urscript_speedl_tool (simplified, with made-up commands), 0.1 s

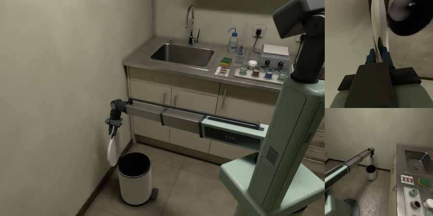R -325 1072 1241, -21 97 -14, 95 18 -24, 23. Camera 1687, 1 57 82, 100 -1 0

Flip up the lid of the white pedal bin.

speedl(in_tool([-0.002, -0.006, 0.004, 0.00, 0.00, 0.00]), a=5)
rq_move(193)
